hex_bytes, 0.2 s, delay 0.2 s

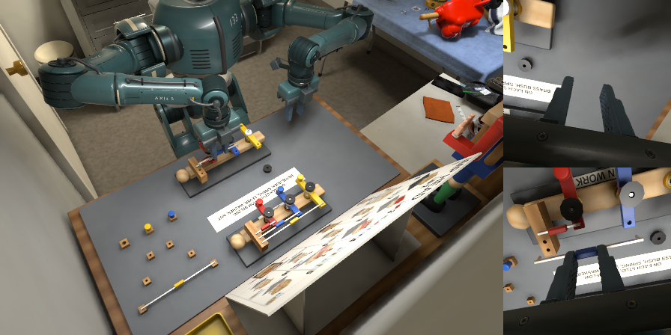R -74 694 566, 0 100 0, 82 0 57, 25. L 142 681 705, 1 100 0, 82 0 57, 33. Base. Camera 1699, 2 80 59, 100 -2 0

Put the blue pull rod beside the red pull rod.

80C80781E800800800FFF800800800800800800B20800800800
